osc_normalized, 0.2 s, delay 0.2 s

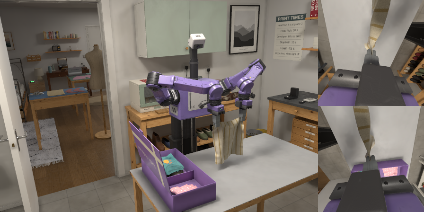R 453 -112 284, 0 9 -100, 100 0 0, 2. L 455 78 284, 0 -5 -100, -100 0 0, 2. Base. Camera 1524 -966 786, -87 40 -27, 43 90 -5

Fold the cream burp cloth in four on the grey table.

[-0.067, 0.012, -0.025, -0.020, 0.010, -0.001, 1.00, -0.069, 0.010, -0.021, 0.046, 0.001, 0.006, 1.00, 0.000, 0.000, 0.000]
